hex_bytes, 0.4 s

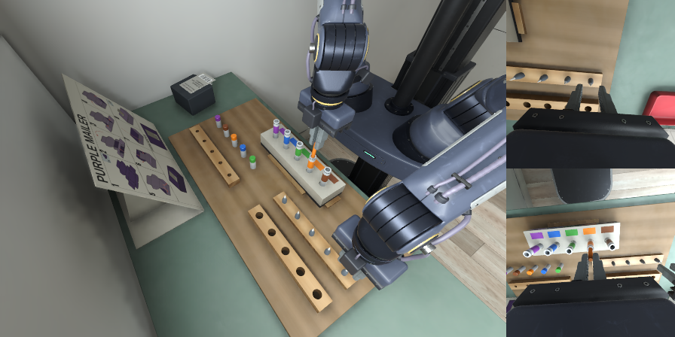R 133 432 394, 0 100 0, 55 0 -84, 8. L 178 525 138, 0 100 0, 54 0 -84, 30. Camera 611, -3 80 60, 100 4 0

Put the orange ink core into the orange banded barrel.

8058039AB800800800FFC800800800800800800B9D
